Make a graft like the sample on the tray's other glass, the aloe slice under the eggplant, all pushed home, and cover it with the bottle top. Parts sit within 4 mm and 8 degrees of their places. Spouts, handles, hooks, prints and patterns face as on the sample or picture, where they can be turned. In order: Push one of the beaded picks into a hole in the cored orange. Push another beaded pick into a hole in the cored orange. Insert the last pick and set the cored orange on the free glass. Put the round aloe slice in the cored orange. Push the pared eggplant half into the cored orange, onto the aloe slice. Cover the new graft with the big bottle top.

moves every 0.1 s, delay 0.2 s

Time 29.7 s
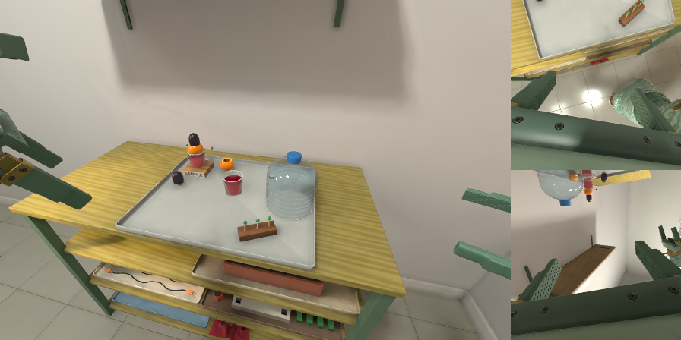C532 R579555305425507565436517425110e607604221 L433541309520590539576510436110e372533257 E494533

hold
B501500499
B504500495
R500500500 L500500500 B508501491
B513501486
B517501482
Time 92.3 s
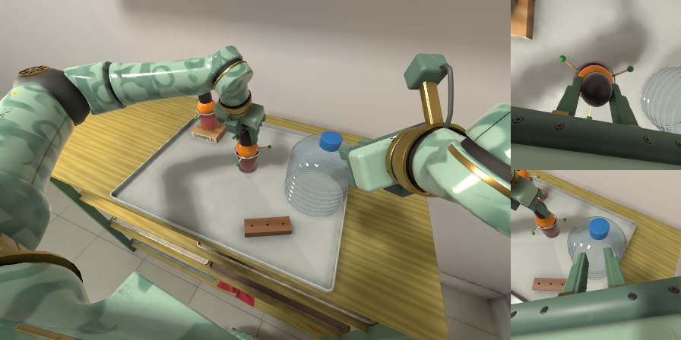C547 R542556315497562578595477522024e611510249 L494590363512595528591501458039e418540328 E526548

hold
L500502499
L500504499500500500516
L500503499
hold
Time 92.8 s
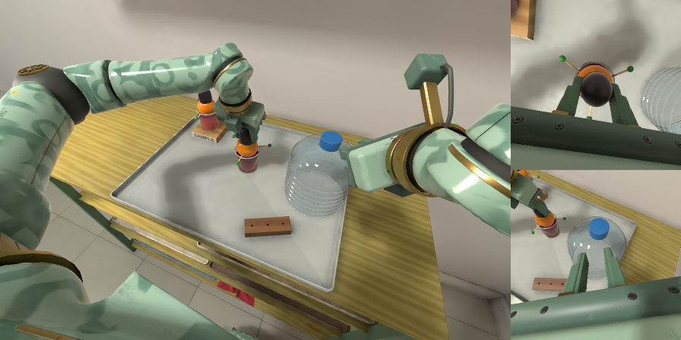C547 R542556315497562578595477522024e611510249 L494591364512595528591501458055e418541328 E526548

hold
hold
L499495499
L499489498
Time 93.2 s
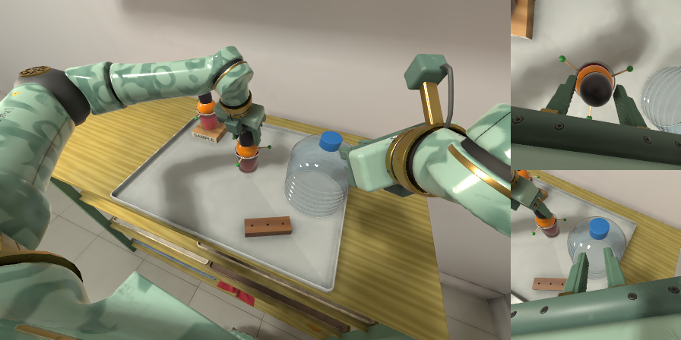C547 R542556315497562578595477522024e611510249 L494591363512595528591501458055e418541328 E526548

L499481497
L500475496
L506473492500503500500
L516473487500506500500
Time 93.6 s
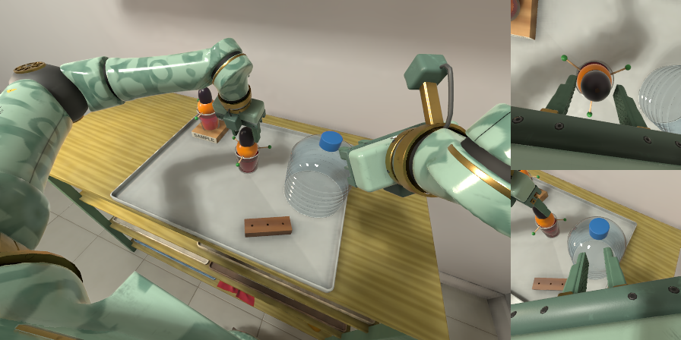C547 R542556315497562578595477522024e611510249 L493584362512595528591501458055e418537328 E526548

L529476481500509500500
L540479476500512499503
L545482474500514499500
L546483474500514500500
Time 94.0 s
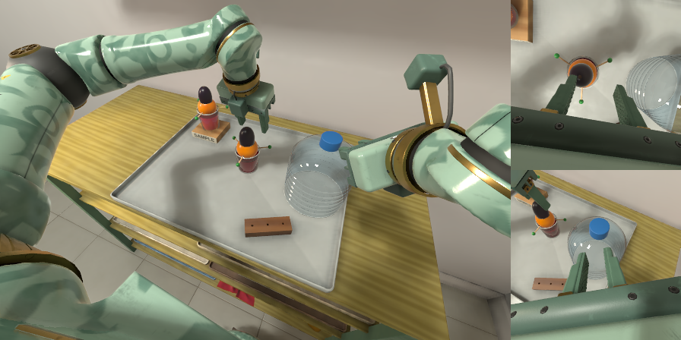C547 R542556315497562578595477522024e611510249 L505573355517595527584501446058e426532331 E526548

L546482474500514500500
L546483474500514499500
L544485476500513499500
L540488479500512499500
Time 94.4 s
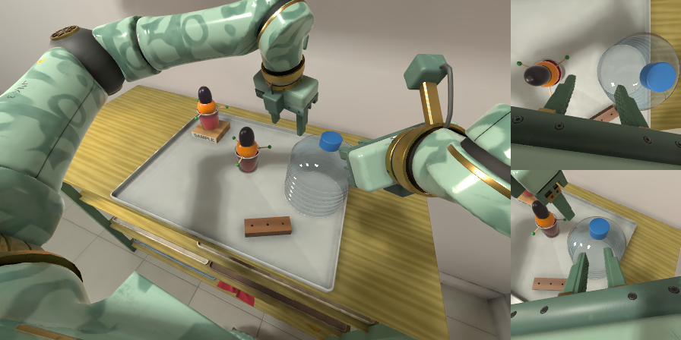C547 R542556315497562578595477522024e611510249 L524567345521595523572501431058e444527333 E526548

L529494485500509499500
L517499492500505499500
L507500497
L501500499
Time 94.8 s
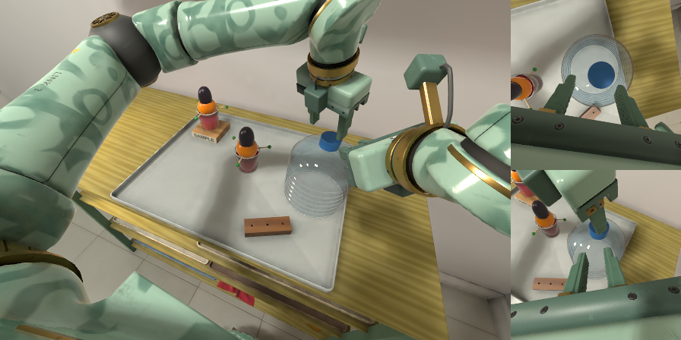C547 R542556315497562578595477522024e611510249 L539563337525595519560500420058e455525332 E526548

hold
hold
L500505501
L501511503
L503517504
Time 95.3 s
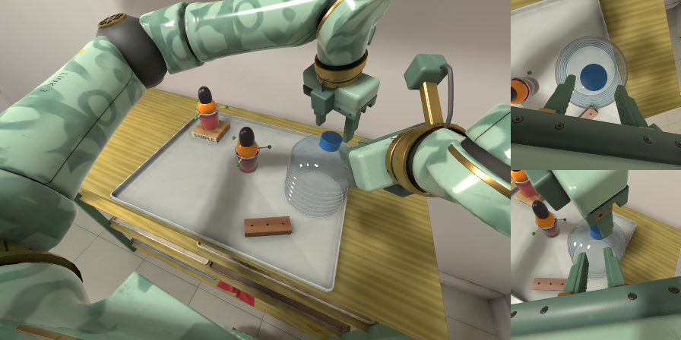C547 R542556315497562578595477522024e611510249 L540564337526595519560500420058e456526332 E526548

L504521505500500500497
L503516504
L501509501500500500497
L500503500
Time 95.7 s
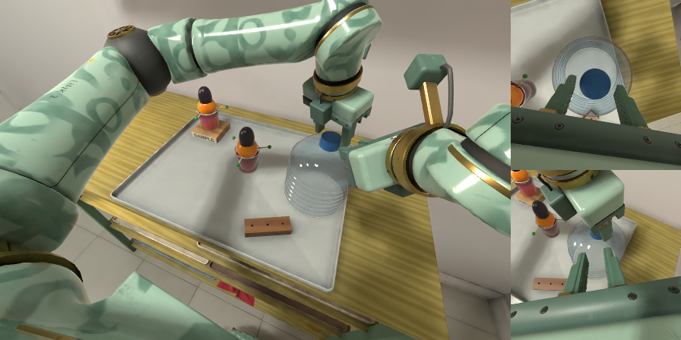C547 R542556315497562578595477522024e611510249 L541571339526595519560500420055e457530333 E526548

L500500500501500500497
hold
L500499499500500500497
hold
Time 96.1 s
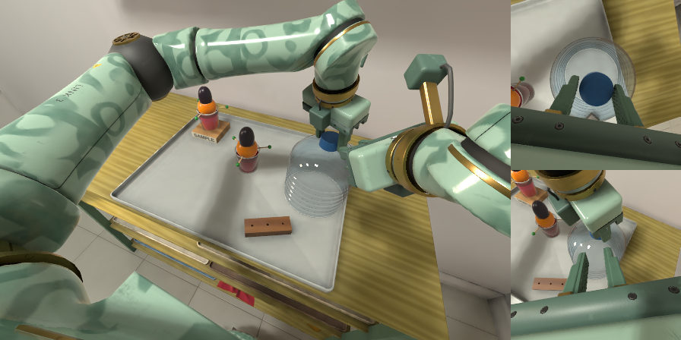C547 R542556315497562578595477522024e611510249 L542573339526595520560500420049e457531333 E526548

L499500499500500500497
hold
L500500500500500500497
hold
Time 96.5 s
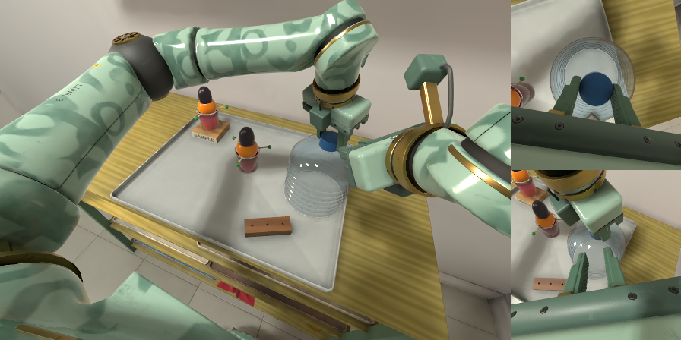C547 R542556315497562578595477522024e611510249 L542573339526595519560500420044e457531333 E526548

L500500500500500500497
L499500500500500500497
L499500500500500500497
L500500499500500500497
L500500499500500500497
L500499499
L500495500
L500489500
L499479500500499500500
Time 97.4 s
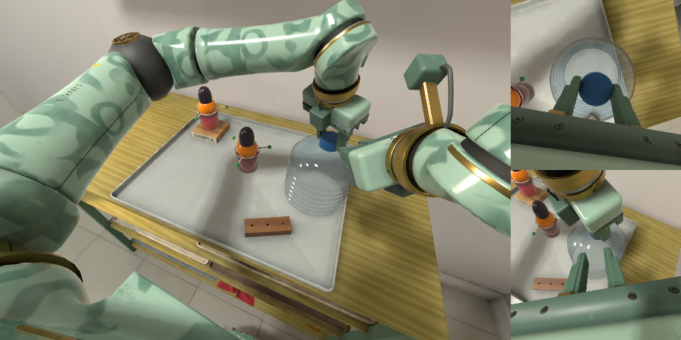C547 R542556315497562578595477522024e611510249 L542572339526595519560500420044e457530333 E526548

L498468500500497500500
L495459502500495500500
L491453504500492500500
L484451508501490500500
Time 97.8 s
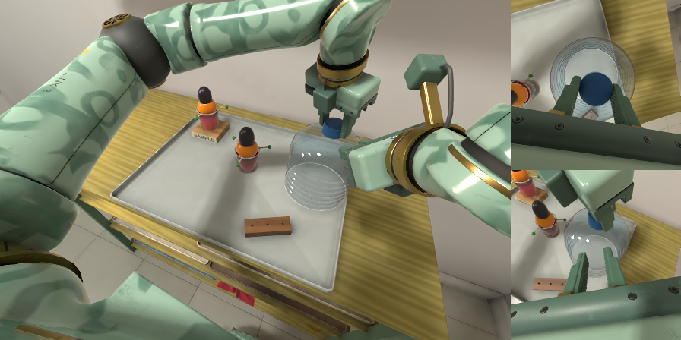C547 R542556315497562578595477522024e611510249 L541559340525595520563500422044e457522331 E526548

L478452511501490500500
L471456515500490500500
L465463518500489500500
L460472521500489500500
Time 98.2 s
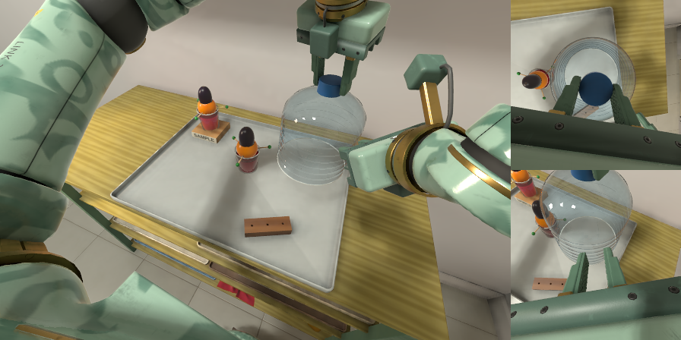C547 R542556315497562578595477522024e611510249 L529536346521595524576500435044e451509329 E526548

L456479523500490500500
L453489524500490500500
L453500524500489501500
L457514523500489501500
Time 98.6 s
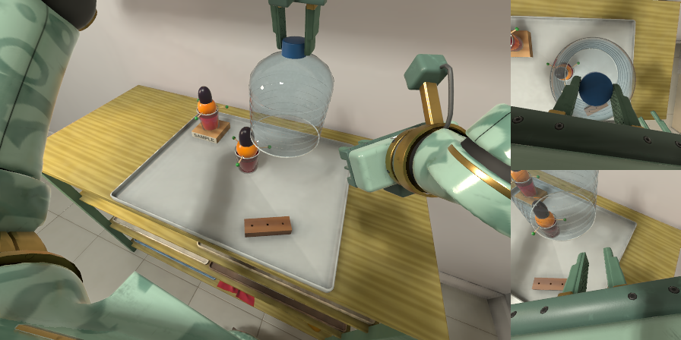C547 R542556315497562578595477522024e611510249 L512529354518595527584499446044e437505327 E526548

L464525519500490500500
L475531513500492500497
L485532508500494500497
L493524503
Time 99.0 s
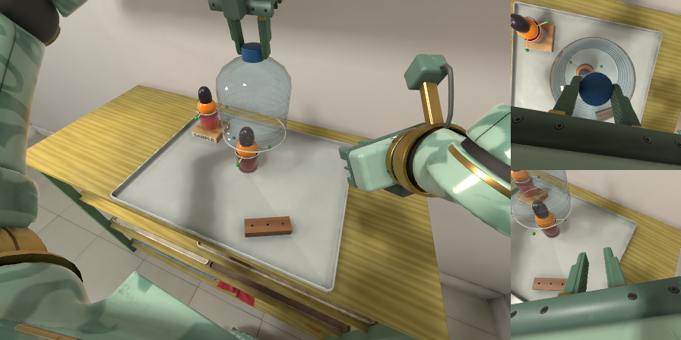C547 R542556315497562578595477522024e611510249 L497539363514595529591499459044e425512327 E526548

L498514500
L500506499
hold
hold
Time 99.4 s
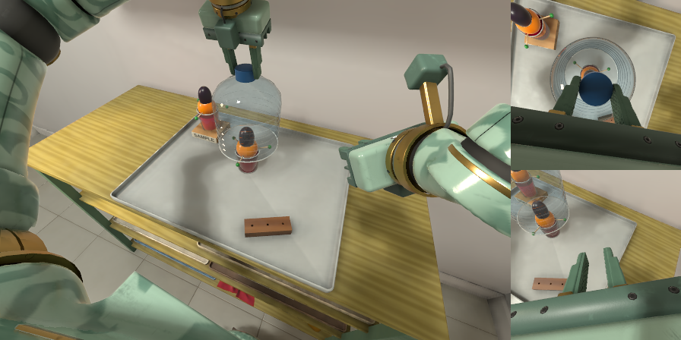C547 R542556315497562578595477522024e611510249 L495547364513595529592499461044e422516327 E526548

L499505498501500501500
L499513498
L498525498
L498535498
L499541499
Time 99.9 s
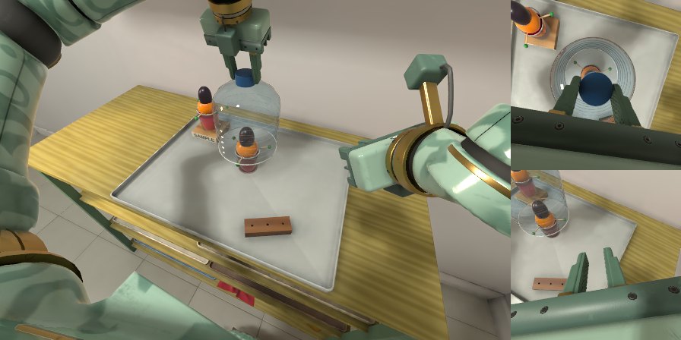C547 R542556315497562578595477522024e611510249 L494553363512595530592501461044e421519328 E526548

L500540499
L500530499
L500517499
L500507499
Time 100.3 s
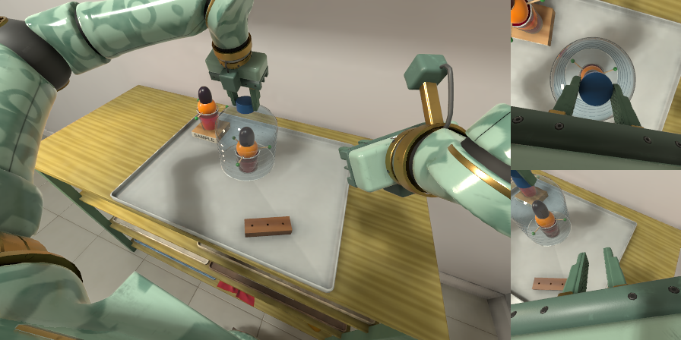C547 R542556315497562578595477522024e611510249 L494569363512595530592501461044e419528328 E526548

hold
hold
L499502500
L499504500501500499513
